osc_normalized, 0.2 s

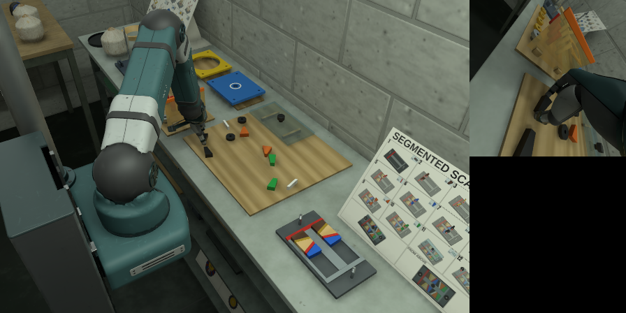R 440 468 27, 21 -9 -97, 38 93 0, 23, tips 15 19 124, 15 71 125, 6 44 67. Base. Camera -55 -600 939, 38 65 -65, 86 -52 -2

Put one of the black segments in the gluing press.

[0.001, -0.005, 0.098, 0.000, 0.000, 0.000, 0.82, 0.000, 0.000, 0.000, 0.000, 0.000, 0.000, 0.000, 0.000, -0.012, 0.000, 0.000, 0.000]
